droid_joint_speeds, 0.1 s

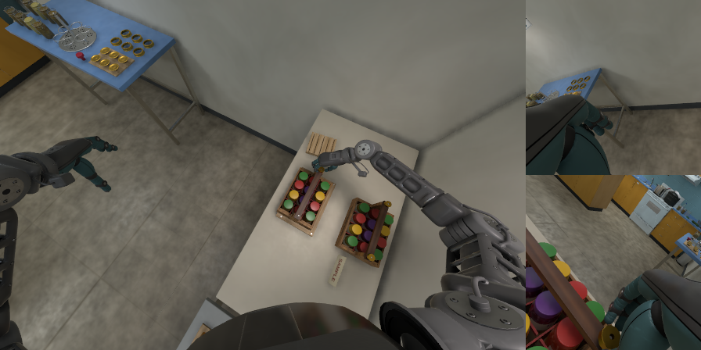R joints 17 57 -39 85 96 -53 -73, 463 -336 956, 1 1 -100, 33 94 1, 30, tips 15 24 125, 24 69 125, 6 69 125, -10 40 66. L joints 8 62 8 130 56 -89 31, 461 363 1290, 0 0 -100, -100 0 0, 96, tips 15 12 123, 21 -106 124, 4 -106 125, -13 -107 122. Torso joints 585. Base. Camera 213 -10 1722, 33 -6 -94, -18 -98 0

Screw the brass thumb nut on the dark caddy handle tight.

[0.67, -0.46, -0.30, -0.74, -0.09, -1.36, -1.65, 0.68, 0.000, 0.000, 0.000, 0.000, 0.000, 0.000, 0.000, 0.000, 0.000, 0.000, 0.000, 0.000, -0.01, 0.00, 0.01, 0.00, 0.00, 0.00, 0.00, 0.00, 0.000, 0.000, 0.000, 0.000, 0.000, 0.000, 0.000, 0.000, 0.000, 0.000, 0.000, 0.000, 0.000, 0.000, 0.000, 0.00]
